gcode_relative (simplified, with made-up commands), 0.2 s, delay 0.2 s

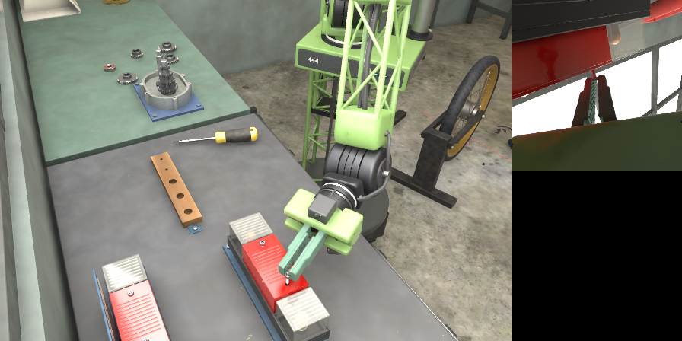R 1041 233 1042, 98 -11 -16, 11 99 0, 7. Base. Camera 1406 380 1566, -68 -36 -64, -47 88 0

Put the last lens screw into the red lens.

G91 G1 X0.0 Y0.0 Z-3.3 A0.0 B0.0 C0.0 S0.5
